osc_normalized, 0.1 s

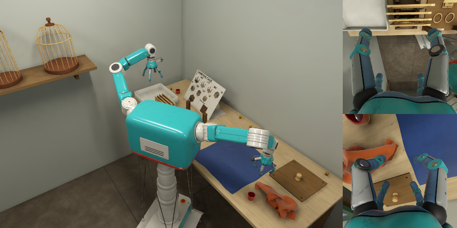R 156 -599 127, 2 0 -100, 99 -13 2, 75, tips 0 -44 123, 43 0 123, 0 44 123, -44 0 123. L 471 351 413, 0 0 -100, 24 -97 0, 126, tips 0 73 123, 73 0 123, 0 -73 123, -73 0 123. Base. Camera -1057 -614 1353, 71 38 -59, 45 -89 -2

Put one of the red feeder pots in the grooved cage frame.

[-0.133, -0.009, -0.013, -0.007, 0.010, -0.014, -0.19, 0.000, 0.000, 0.000, 0.000, 0.000, 0.000, 0.000, 0.000, 0.000, 0.000, 0.000, 0.000, 0.000, 0.000, 0.000, 0.000, 0.000, 0.000, -1.00, 0.000, 0.000, 0.000, 0.000, 0.000, 0.000, 0.000, 0.000, 0.000, 0.000, 0.000, 0.000, 0.000, 0.000, 0.000]
